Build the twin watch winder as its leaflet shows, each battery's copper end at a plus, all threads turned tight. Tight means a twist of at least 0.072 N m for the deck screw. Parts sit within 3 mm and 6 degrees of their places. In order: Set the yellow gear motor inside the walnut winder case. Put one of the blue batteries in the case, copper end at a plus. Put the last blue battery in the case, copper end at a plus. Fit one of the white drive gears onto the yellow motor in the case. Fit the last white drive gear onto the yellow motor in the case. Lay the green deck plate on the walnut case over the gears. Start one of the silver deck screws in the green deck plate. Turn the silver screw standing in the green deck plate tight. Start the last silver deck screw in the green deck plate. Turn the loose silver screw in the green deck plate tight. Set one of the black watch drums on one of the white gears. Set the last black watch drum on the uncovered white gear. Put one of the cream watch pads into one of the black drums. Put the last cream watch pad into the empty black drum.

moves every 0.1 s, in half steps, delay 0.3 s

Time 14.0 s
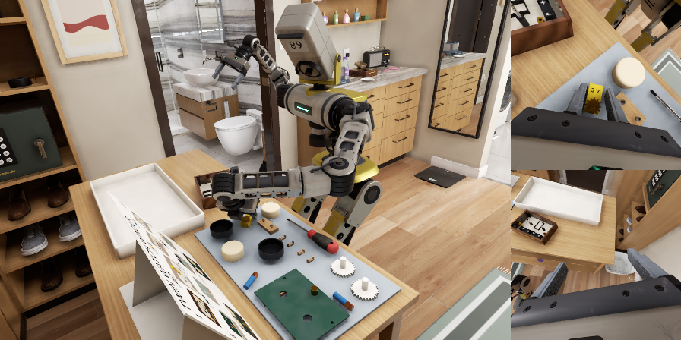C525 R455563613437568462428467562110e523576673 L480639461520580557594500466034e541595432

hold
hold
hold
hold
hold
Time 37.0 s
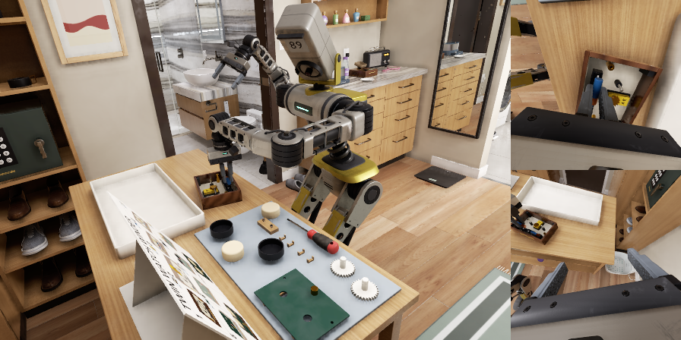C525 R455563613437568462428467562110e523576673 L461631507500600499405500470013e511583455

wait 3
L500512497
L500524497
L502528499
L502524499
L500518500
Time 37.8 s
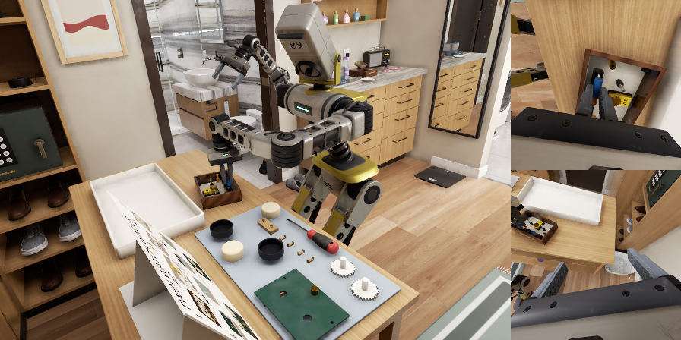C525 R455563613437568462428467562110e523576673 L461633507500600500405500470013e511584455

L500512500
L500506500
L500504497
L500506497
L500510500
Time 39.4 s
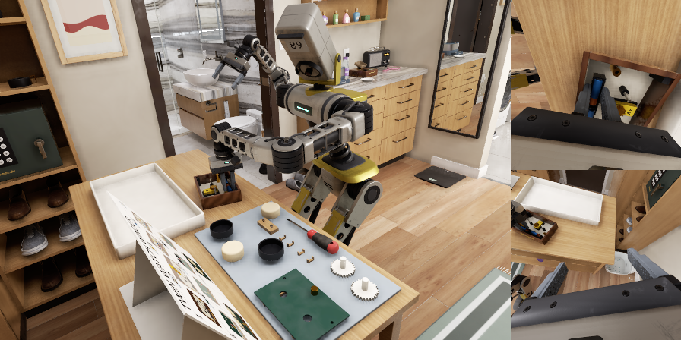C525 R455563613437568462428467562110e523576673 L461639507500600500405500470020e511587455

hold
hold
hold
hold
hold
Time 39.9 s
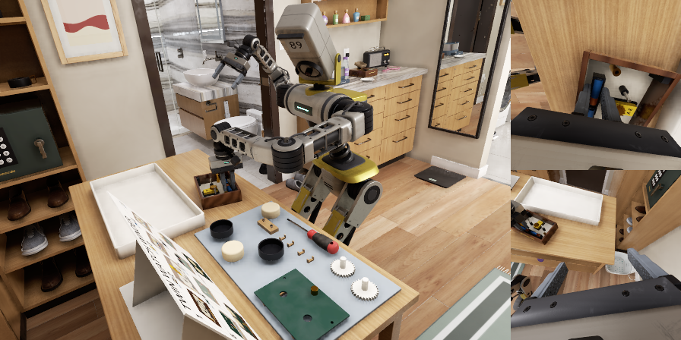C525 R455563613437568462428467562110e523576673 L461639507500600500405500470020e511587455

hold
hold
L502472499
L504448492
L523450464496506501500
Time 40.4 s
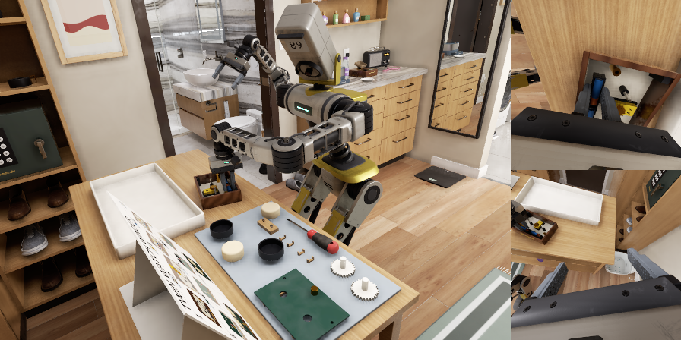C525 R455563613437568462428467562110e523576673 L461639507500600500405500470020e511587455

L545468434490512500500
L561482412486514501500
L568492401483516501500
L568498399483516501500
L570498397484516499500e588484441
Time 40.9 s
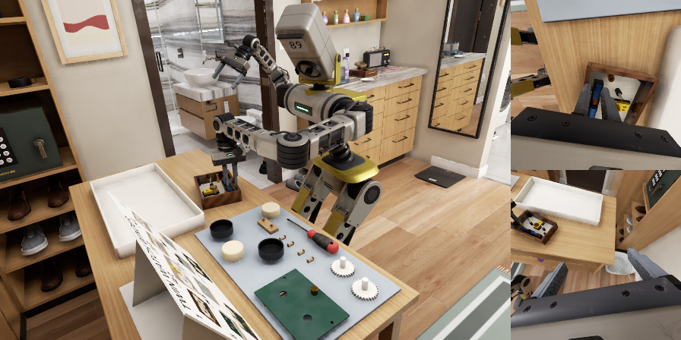C525 R455563613437568462428467562110e523576673 L468629496499600495403498476020e520581445

L570498397484516500500
L568496399483518501500
L568498399483518501500
L570498397484516500500
L571496399483516498500
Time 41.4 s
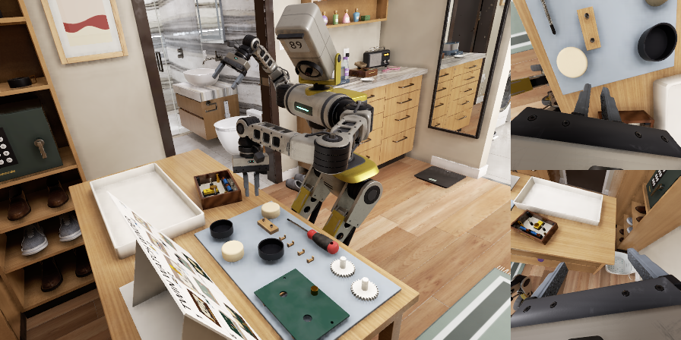C525 R455563613437568462428467562110e523576673 L487628469495598480401494492020e545578429

L569496400482516499505
L566496400483516501500
L568496399483516501503
L568496399483516501500
L566496400483518501504
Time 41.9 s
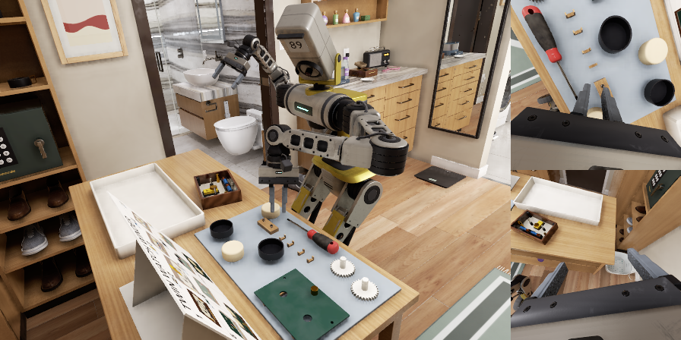C525 R455563613437568462428467562110e523576673 L506627441490594466401493509025e577579424

L566496400483518501500
L569496400483516501504
L569494400483516501500e587504549
Re500498500 L566494400484516500503e575506548
L566494400486518501500e560504547
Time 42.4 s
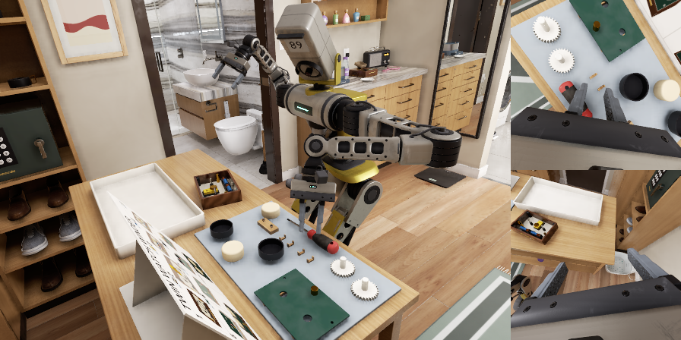C525 R455563613437568462428467562110e523576673 L524626413483587454404495526036e608579434

L565498404484516502500e550500542
L550510428486512501500e534500527
L531518455492508499500e518498514
L514514479497504500500e508500507
hold
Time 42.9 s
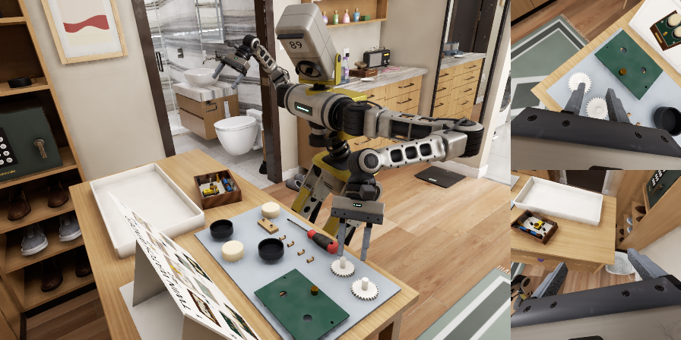C525 R455563613437567462428467562110e523576673 L543625386474579445409499541039e624580445

hold
hold
hold
hold
L500500500
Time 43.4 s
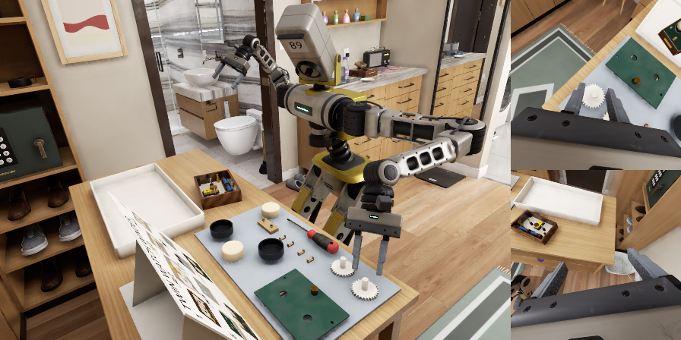C525 R455563613437568462428467562110e522576673 L545627382473578444410500543039e624580446

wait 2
L498518501
L498536501
L500540500
L500538500
L500528500
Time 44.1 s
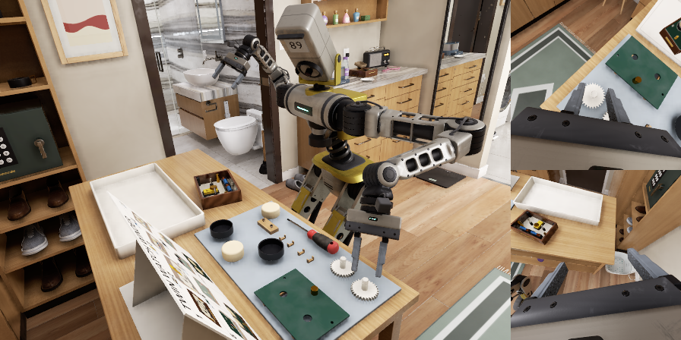C525 R455563613437568462428467562110e522576673 L545630382473578444410500543039e624579446

L500518500
L500510500
hold
hold
L500498500500500500461
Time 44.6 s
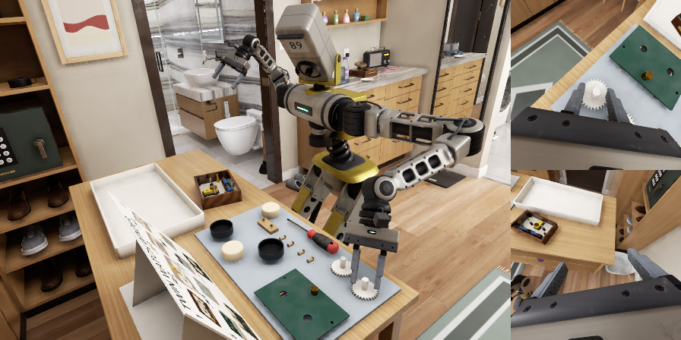C525 R455563613437568462428467562110e522576673 L545638382473578444410500543039e623579444

hold
hold
hold
hold
hold
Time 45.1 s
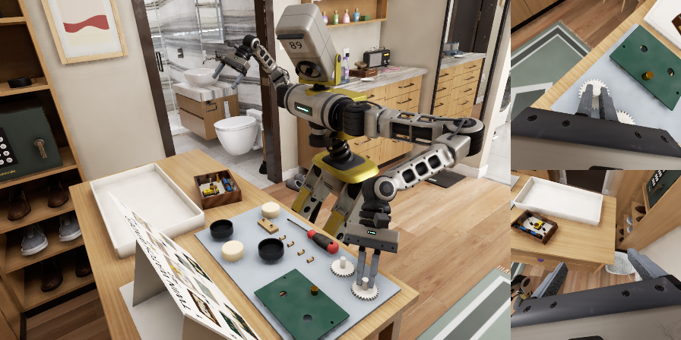C525 R455563613437568462428467562110e522576673 L545638382473578444410500543013e623579444

L500472500
L497444502
L484436518500502500500
L466442534500504500500e495506494
L442466558500506500500e481506479
L423490577500508500500e465502469
L414498585500508500500e452498459
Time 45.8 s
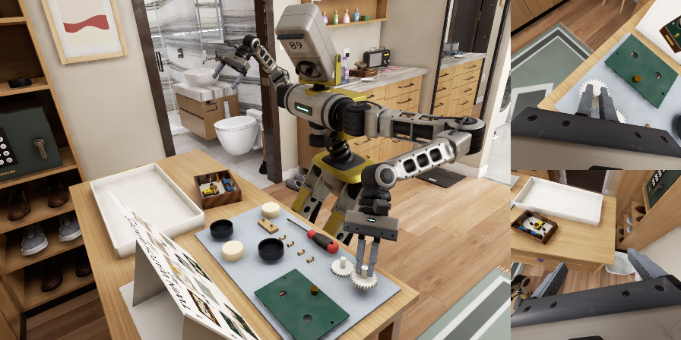C525 R455563613437568462428467562110e522576673 L544628384472578444410500544013e624579445

L415500586500508500500e439500454
L415500586500508500500
L415502586500510500500
L415502586500510500500
L416500588500508500500
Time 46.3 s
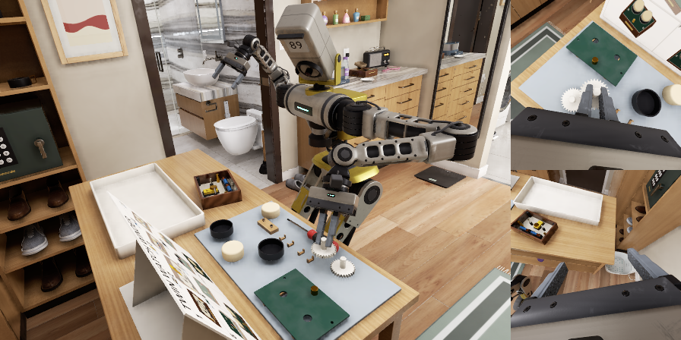C525 R455563613437568462428467562110e523576673 L524624404469578446413500550013e613579436

L416498588501508502500e380498467
L419500591501510502500e377496479
L422500592500510500500e373496490
L425500592500510500500e370498503
L427500595500510500500e373498516
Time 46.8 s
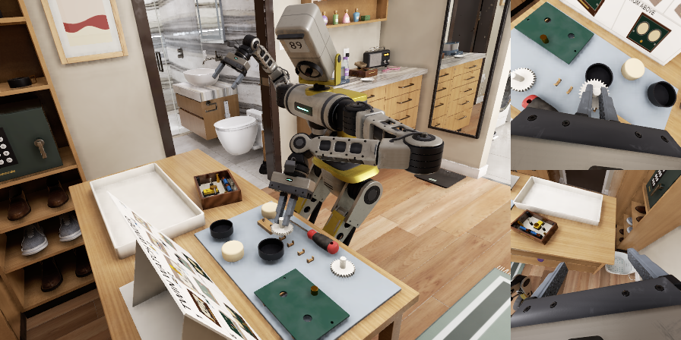C525 R455563613437568462428467562110e523576673 L501624428465578448418500557013e585580425

L429500598500510500500
L431500600500510500500
L434500600503510500500
L436500603501510502500e392498556
L439500604500510500500
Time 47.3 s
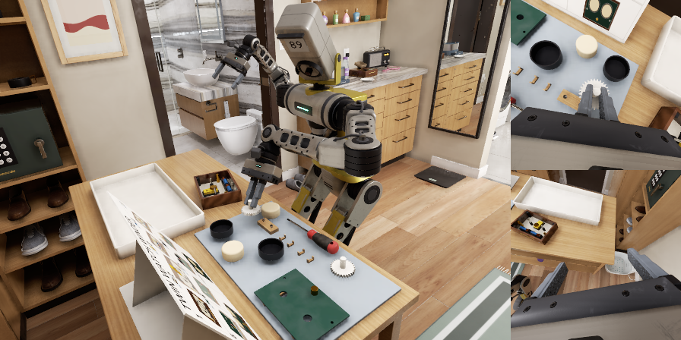C525 R455563613437568462428467562110e523576673 L478624457460578452424500565013e543580429

L440498605500510500500
L441500607501510502500e415498579
L441500607501510502500e426478583
L441498607500510500500e432478591
L443498606500510500500e441490594
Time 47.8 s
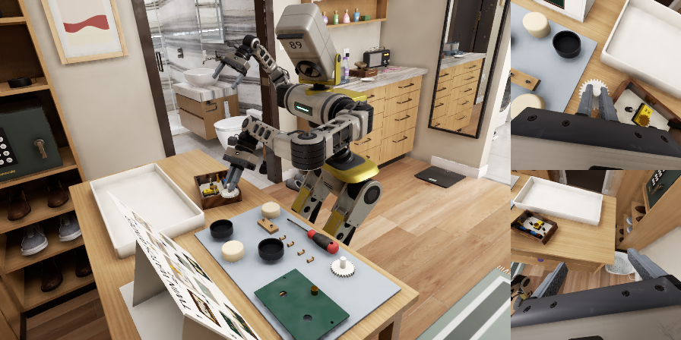C525 R455563613437568462428467562110e523576673 L461624485456578456429500571013e516579448

L445502601501510502500e451496594
L456508580501508502500e467506574
L471512553501506502500
L485510527
hold
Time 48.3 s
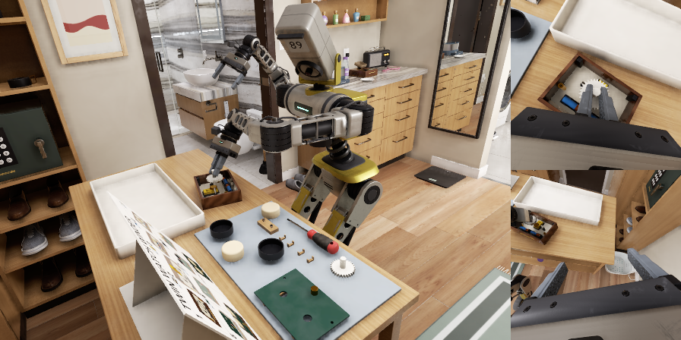C525 R455563613437568462428467562110e523576673 L445624514452578460436500576013e502577473

hold
hold
L500500500
hold
hold
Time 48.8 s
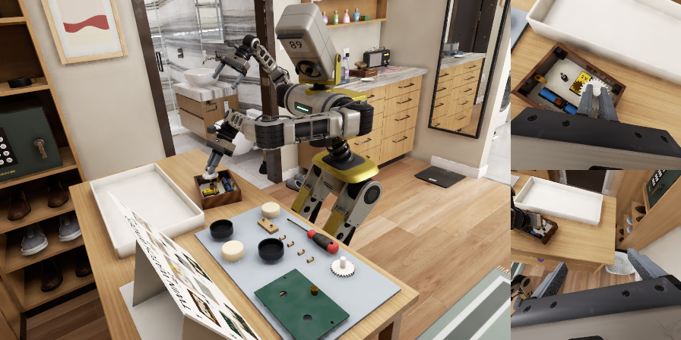C525 R455563613437568462428467562110e523576673 L442626519451578461437499578013e501578476

L499512498
L497522500
L498522501
L498518501
L499518498
L500518500
L500518500
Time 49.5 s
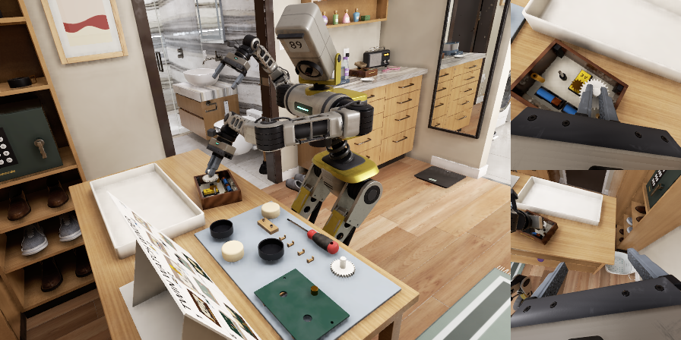C525 R455563613437568462428467562110e523576673 L442630519451578461437499578013e500580476

L500516500
L500510500
hold
hold
L500502500500500500515
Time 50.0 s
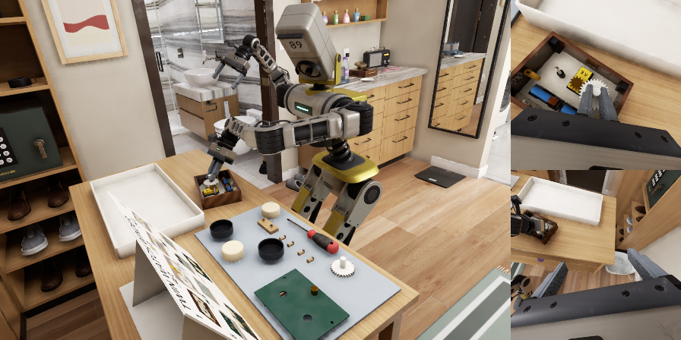C525 R455563613437568462428467562110e523576673 L442634519451578461437499578013e500582476

L500500500
hold
hold
hold
hold
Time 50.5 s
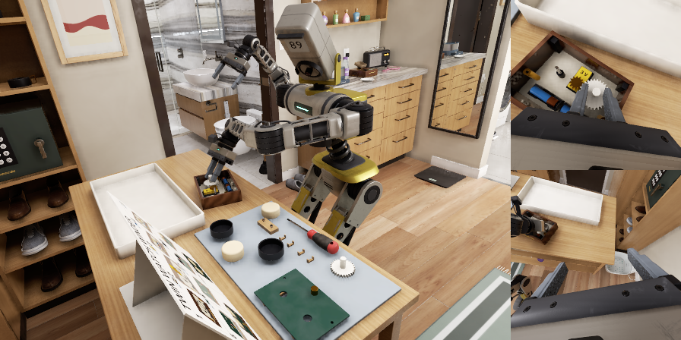C525 R455563613437568462428467562110e523576673 L442634519451578461437499578028e500582476

L499474498
L504450492
L520454467502496499500
L536470439502494499500
L549486416500494500500
L557496404499492498500
L559500400499490498500
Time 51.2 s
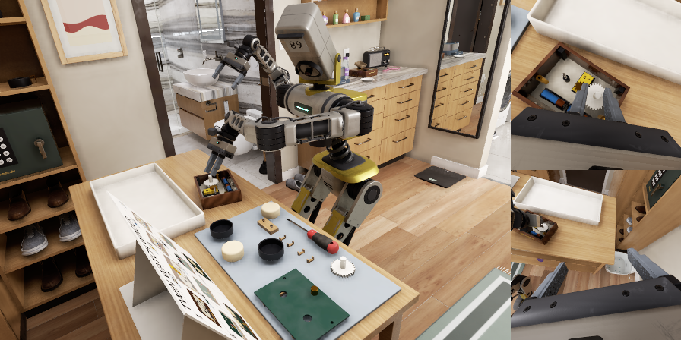C525 R455563613437568462428467562110e523576673 L444626516451578461436499577028e502578473

L559500400502492499500
L559502400502492499500e572494421
L561502402500490497500
L563502405499490498500
L566502406499492498500
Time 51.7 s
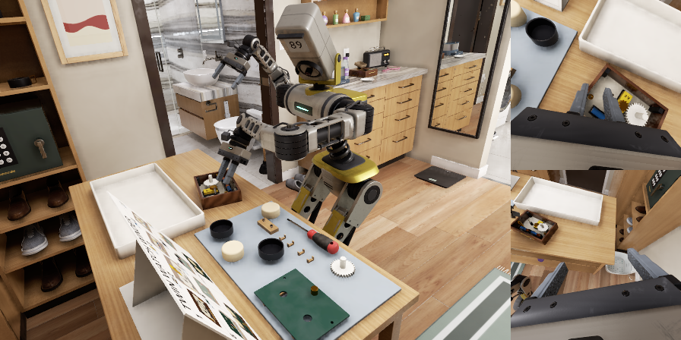C525 R455563613437568462428467562110e523576673 L459624491454578458431499573028e516577449

L567500407500492497500
L568500409502492499503
L569500410500492500500e617500462
L572500411499492498500e623498472
L575500414499492498500e623500485
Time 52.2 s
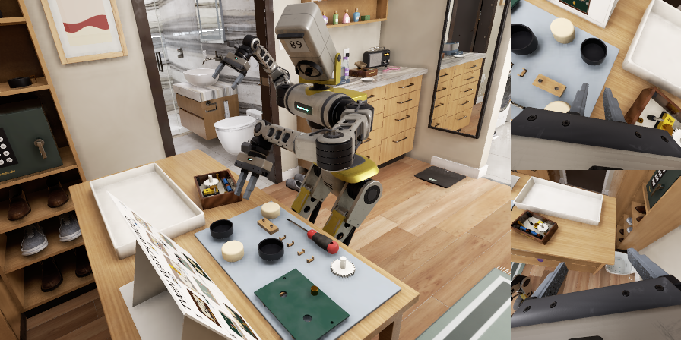C525 R455563613437567462428467562110e523576673 L477624464459579455426500567028e541577430

L577500417502492499503
L579500416500492500500
L580502417500492500500
L580500420500492500500
L582500420499492498504
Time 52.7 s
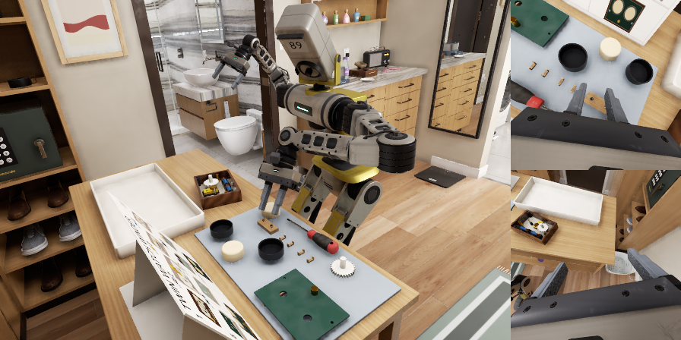C525 R455563613437568462428467562110e523576673 L497624440462579452421499561034e576577424

L584500419500492497500
L581500419502492499500e594512556
L581500419500492500500
L578502424500492500500
L560512443
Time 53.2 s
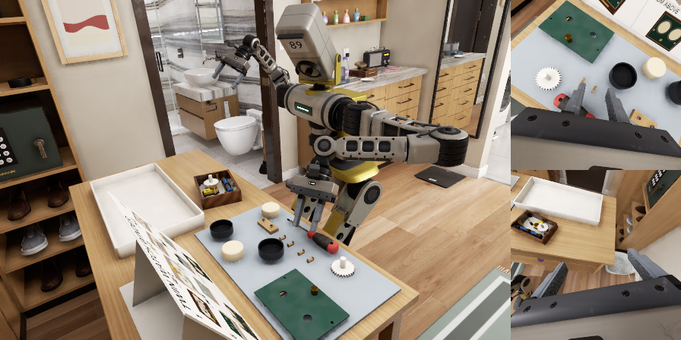C525 R455563613437568462428467562110e523576673 L519625418466580450417500556038e609580434

L537518466499496498503
L518514484
hold
L500502500
hold
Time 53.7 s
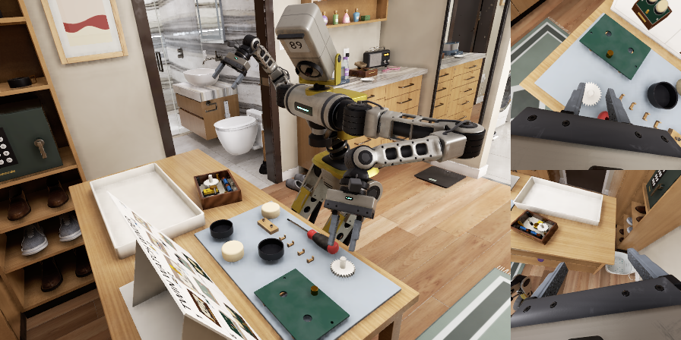C525 R455563613437568462428467562110e523576673 L537627400470580448414500551041e624581446

hold
hold
hold
L497516500
L497534500
L500540500e500506500
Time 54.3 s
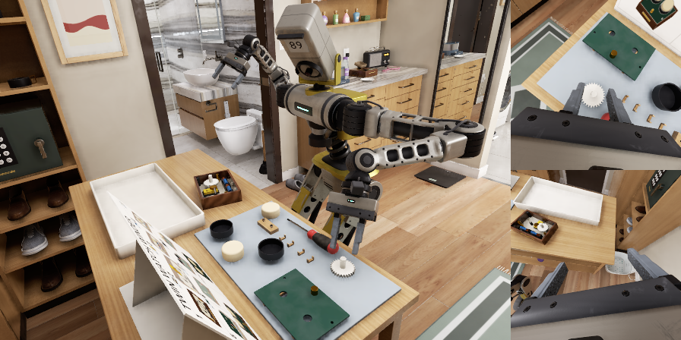C525 R455563613437568462428467562110e523576673 L538628400470580448414500550041e624581446

L501538502
L500528500
L500520500
hold
hold
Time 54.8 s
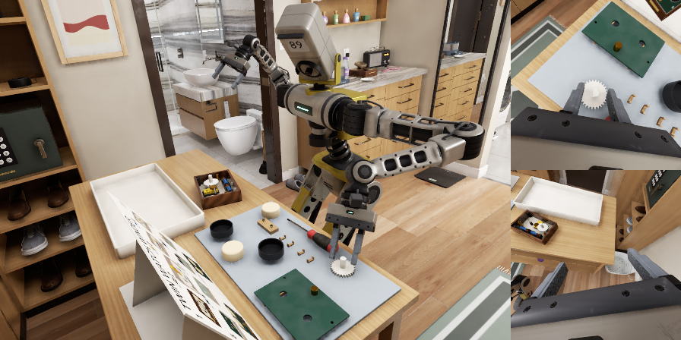C525 R455563613437568462428467562110e523576673 L537636400470580448414500550041e623582445

hold
L500500500500500500460
hold
hold
hold
hold
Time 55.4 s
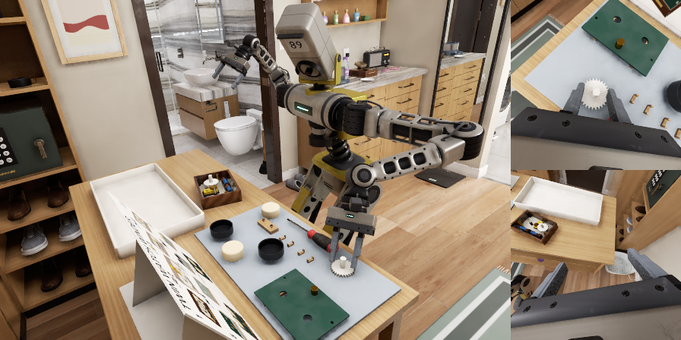C525 R455563613437568462428467562110e523576673 L537638400470580448414500550029e623582445

hold
L500474500
L497448502
L485436514500502500500
L470440526500504500500
L442462546500508500500
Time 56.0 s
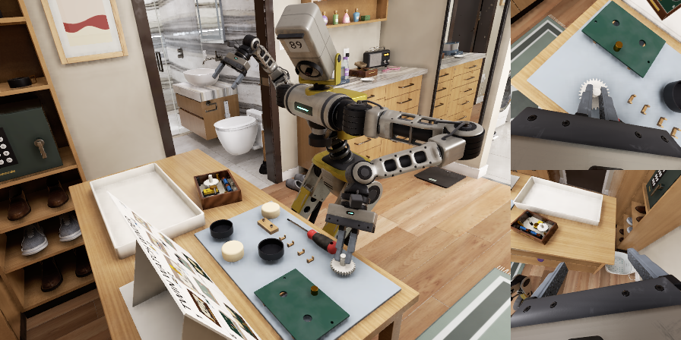C525 R455563613437568462428467562110e523576673 L537634400470580448414500550013e623582445

L421486564500510500500
L411496572500510500500
L410498573500510500500
L411498575500512500500
L412498576501512502500
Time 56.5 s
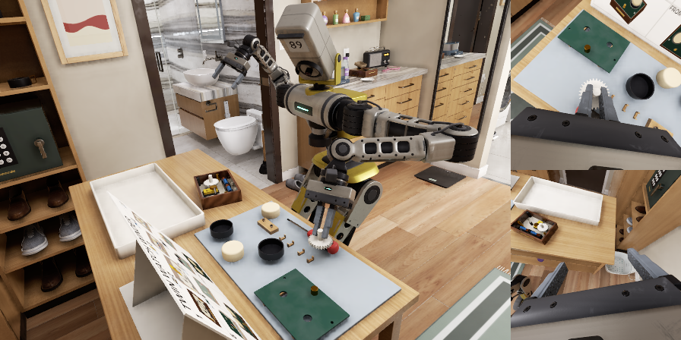C525 R455563613437568462428467562110e523576673 L523624412467580450417500556013e616581438

L415498576501512502500
Re502500499 L415498576500512500500e382486475
L418498580500510500500e378484486
L420498580500510500500e381488497
L424498585500512500500e382494508
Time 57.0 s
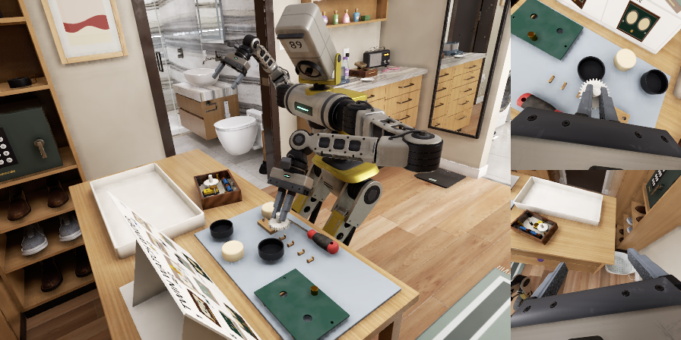C525 R455563613437568462428467562110e523576673 L496623435461580454424500565013e581578425

L426498588501512502500e385494519
Re500502500 L428498589501512502500e390494528
L432498591500512500500e393490538
L434498594500512500500
L435494596500512500500
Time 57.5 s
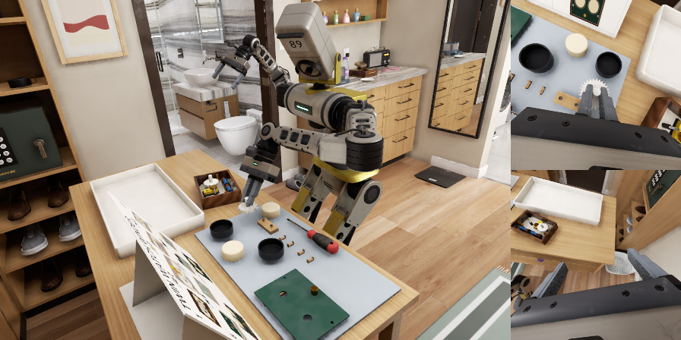C525 R455563613437568462428467562110e523576673 L475622458456580459431500573013e548575428

L438496596500514500500
L438498596501514502500
L438498596501512502500
L442500591501512502500e433496573
L458514566
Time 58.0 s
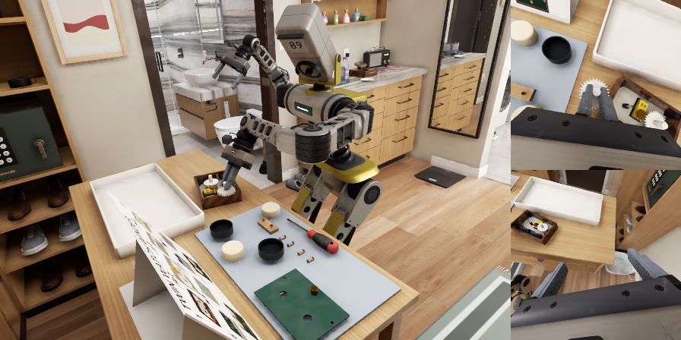C525 R455563613437568462428467562110e522576673 L458622485452580464440500580013e522575443

L477528536500506500500
L493524513
hold
L500500500
hold
